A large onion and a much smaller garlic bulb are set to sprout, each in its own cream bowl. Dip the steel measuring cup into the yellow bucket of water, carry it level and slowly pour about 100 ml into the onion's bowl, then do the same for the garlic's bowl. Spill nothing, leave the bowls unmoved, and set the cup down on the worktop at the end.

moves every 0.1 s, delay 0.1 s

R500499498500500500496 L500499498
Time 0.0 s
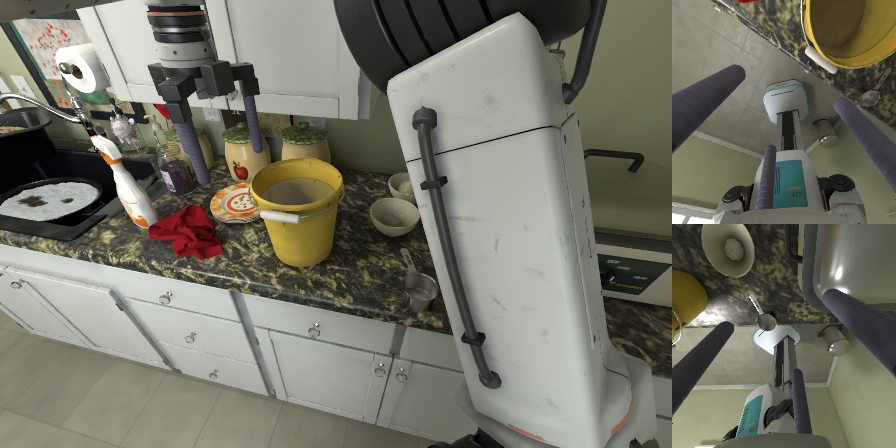C540 R571554380500600500584500554116e515497299 L451553354500600500584500554116e442504256

R499500498500501500500 L497499497
R498501498500503500485 L493499496500499500500
R495503498500505500500 L486499494500497500500
R493506497500508500484 L479499492500496500500
R491510496501512500500 L470499490500494500500
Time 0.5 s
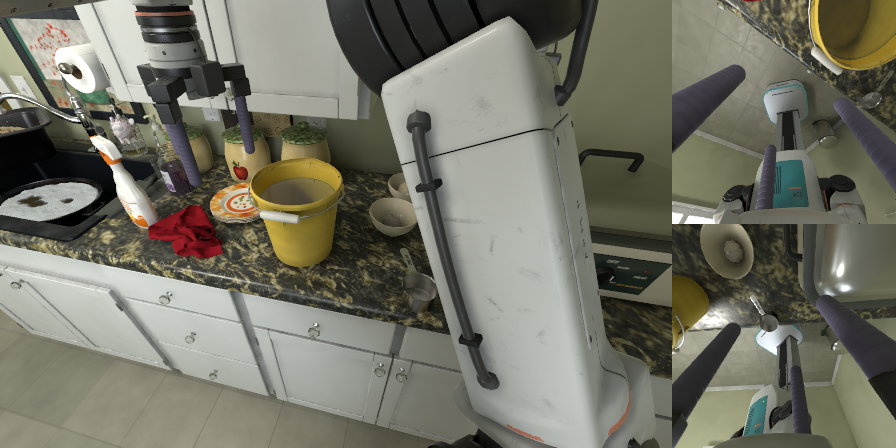C540 R570555380500600500587500549096e514497299 L447553353500600500583500556116e441503255

R488512496501515500489 L463499489501493500500
R487514496500518500500e484509503 L458499487501492500500
R487515495500518500500e483511504 L457499486500492500500
R488516496500518500500e485509502 L457499487500492500500
R488515496500518500500e492503497 L457500487500492500500
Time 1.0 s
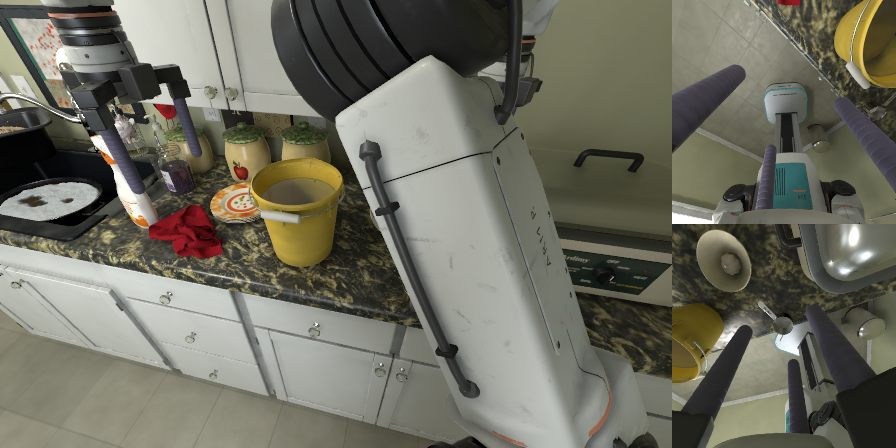C540 R564563379500600500598500520074e507501299 L426553347500600500574500567116e432499249

R487515496500518500500e499496492 L457499486500491500500
R487515495500519500497e503493489 L457499485500491501500
R487514495500519500500e505493489 L457498486500492501500
R487515495500518500500e505494490 L457499487500492500500
R487515496500518500500e505494491 L456500487500491500500
